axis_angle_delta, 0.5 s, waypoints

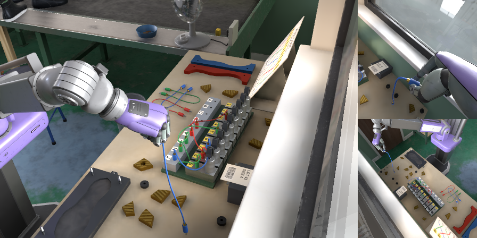R 784 -94 428, 1 25 -97, 93 34 10, 0, tips 15 36 122, 16 61 122, 7 32 72, -8 30 65, -17 31 58. Base. Camera 1101 -645 962, -34 71 -61, 92 40 -4

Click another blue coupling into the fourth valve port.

position: -10.5 7.6 1.3; rotation: -0.50 0.14 0.86 12.5; thumb: 0.2 1.4 -0.6; index: 0.1 -1.2 -0.3; middle: 0.0 0.0 0.0; ring: -0.1 0.0 -0.1; little: 0.1 0.0 0.1
base: 0.0 0.0 0.0
